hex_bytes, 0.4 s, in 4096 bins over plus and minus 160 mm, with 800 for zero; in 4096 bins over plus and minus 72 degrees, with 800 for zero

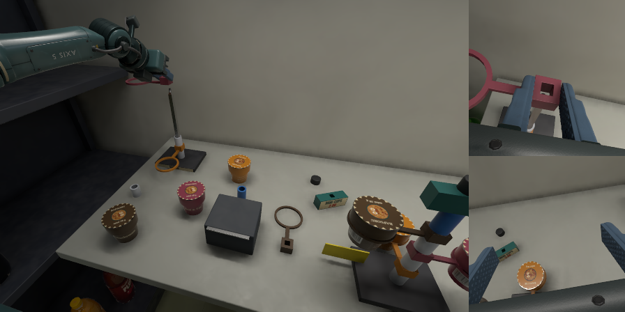R 449 140 256, 14 57 81, 99 -1 -17, 110. L -211 169 672, 22 56 80, 97 -2 -25, 27. Base. Head 14 34. Camera 1342, 0 57 82, 100 0 0

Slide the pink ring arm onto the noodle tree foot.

80080080080080080000073D7FC8EE7FF806802FF0800800800800800
